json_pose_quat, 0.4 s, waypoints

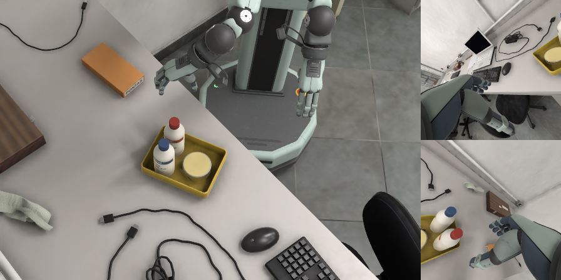R 555 -307 1144, 0 -1 -100, 17 -98 1, 70, tips 13 -2 105, 17 81 106, 3 81 106, -11 81 102. L 560 3 1164, 0 0 -100, -100 0 0, 81, tips 13 10 103, 18 -89 104, 3 -89 105, -11 -90 102. Camera 1384 -241 2389, -48 2 -87, -6 100 5
{"right": {"position": [0.555, -0.307, 1.144], "rotation": [0.003, 0.996, 0.087, 0.000], "gripper": 0.070, "thumb": [0.013, -0.002, 0.105], "index": [0.017, 0.081, 0.106], "middle": [0.003, 0.081, 0.106], "ring": [-0.011, 0.081, 0.102]}, "left": {"position": [0.560, 0.003, 1.164], "rotation": [0.000, -0.707, 0.707, 0.001], "gripper": 0.081, "thumb": [0.013, 0.010, 0.103], "index": [0.018, -0.089, 0.104], "middle": [0.003, -0.089, 0.105], "ring": [-0.011, -0.090, 0.102]}}

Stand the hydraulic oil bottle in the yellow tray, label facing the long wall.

{"right": {"position": [0.552, -0.306, 1.151], "rotation": [0.002, 0.995, 0.098, 0.000], "index": [0.017, 0.080, 0.106], "middle": [0.003, 0.080, 0.105]}, "left": {"position": [0.561, 0.003, 1.164]}}
